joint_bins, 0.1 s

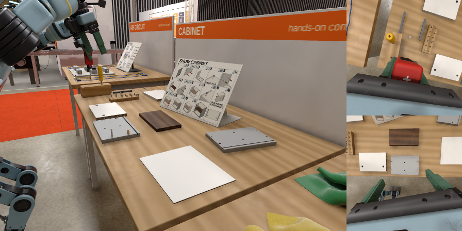R joints 152 61 -78 111 104 -103 41, 472 -299 1094, 33 7 -94, 21 -98 0, 110. L joints 140 60 -81 106 89 -97 49, 542 326 1015, 34 2 -94, 5 -100 0, 42. Torso joints 306. Base. Camera 316 -1170 1139, 45 83 -33, 88 -48 1

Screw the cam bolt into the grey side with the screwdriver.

128 128 128 128 128 128 128 255 128 128 128 128 128 128 128 74 128 129 116 128
